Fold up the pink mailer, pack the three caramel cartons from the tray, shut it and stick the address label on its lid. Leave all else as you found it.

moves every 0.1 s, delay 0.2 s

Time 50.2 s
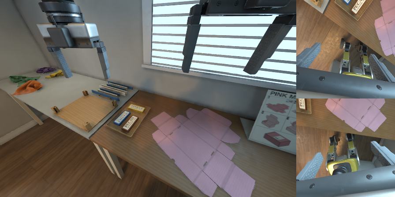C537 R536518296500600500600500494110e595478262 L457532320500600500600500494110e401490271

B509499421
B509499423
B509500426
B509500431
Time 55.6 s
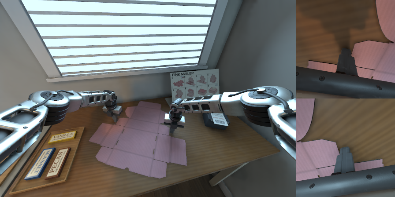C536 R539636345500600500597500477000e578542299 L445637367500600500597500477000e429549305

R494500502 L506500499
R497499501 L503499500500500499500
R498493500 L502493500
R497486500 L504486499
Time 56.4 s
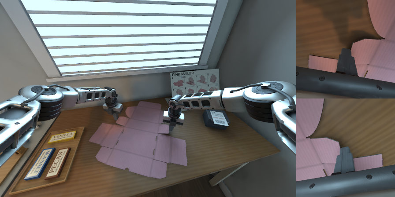C537 R537630345501600500597499477000e578539299 L448630366500600500597500477000e426545305

R510513498 L491513503
R506521498 L494520501
R501518500 L499518500
R498511501 L502511500
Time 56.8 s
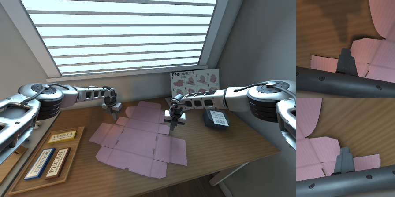C537 R539631345500600500597500477000e580538299 L446632367500600500597500477000e427543305

R497505501 L503505500
hold
L500500500
hold
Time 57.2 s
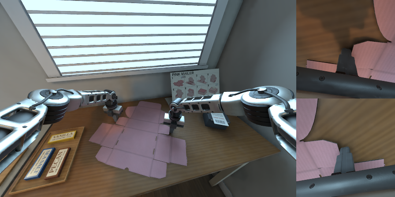C537 R538636345500600500597500477000e578542299 L446636366500600500597500477000e429548305

R500499500
R499496500 L500500500
R497492500 L501500500
R494487501500500503500
R492483502501500506500
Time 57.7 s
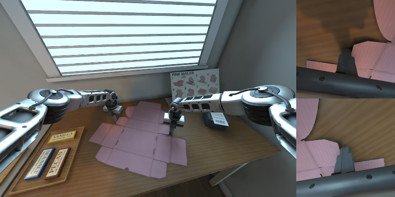C537 R538635345500600501597500477000e578541299 L446636366500600500597500477000e429548305

R489481503502500507500
R485482504502500507500
R479484505502500508500e499493501
R475487505502500509500
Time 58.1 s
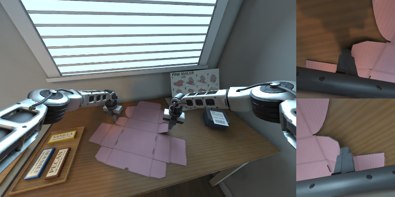C537 R535627346492600502597508477000e581538298 L446636367500600500597500477000e429548305

R472494505502500509500
R473499506502500508500
R474503506502500508500
R476507506502500508500 L501499500
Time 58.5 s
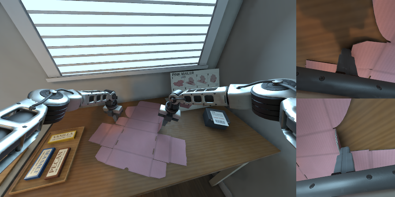C537 R524623348480598505595521477000e581537298 L446636367500600500597500477000e429548305

R479512505501500507500 L502496499
R482515505501500506500 L504492499
R486517504501500504500 L505487499499500497500
R491518502501500502500 L507483498498500495500
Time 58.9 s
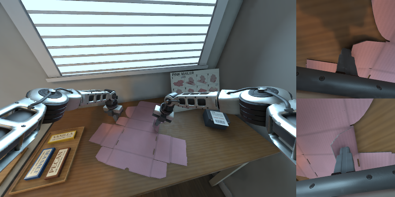C537 R514626350469595507592532478000e577542299 L447635366500600500597500477000e429547305

R494516501 L510481498498500493500
R496514501 L514482497498500493500
R498508501 L519484495498500492500
R499505500 L523488494498500492500
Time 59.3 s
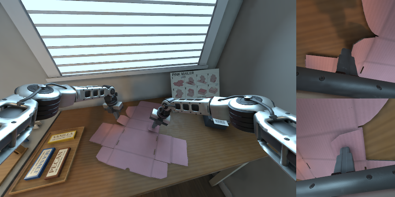C537 R510633351466594508591535478000e572549299 L451627366508600498597491477000e425543304

L525495494498500492500
L527499494498500492500e503500501
L525504494498500492500
L524508495498501492500
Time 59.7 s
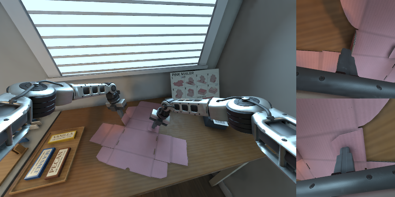C536 R510634352466594508591535478000e571550299 L461623363520598495595479478000e423542304

L521513495498500493500
L518515496498500494500
L514517497499500496500
L509519498
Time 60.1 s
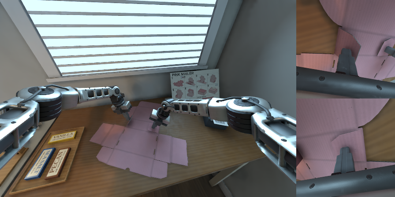C536 R510634352466594508591535478000e571550299 L471626361531595493592468478000e426545305

L505518499
L503515500
L501509501
hold
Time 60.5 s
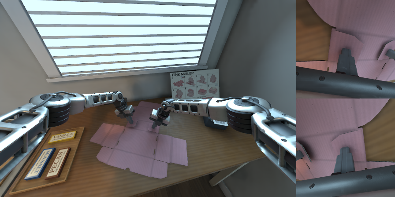C536 R510634352466594508591535478000e571550299 L475634360533594492591466478000e430551304

hold
R502488499499500498500 L501487501500500502500
R504470499499500496500 L502470501501500504500e491472504
R504456500499500495500 L502456500502500505500
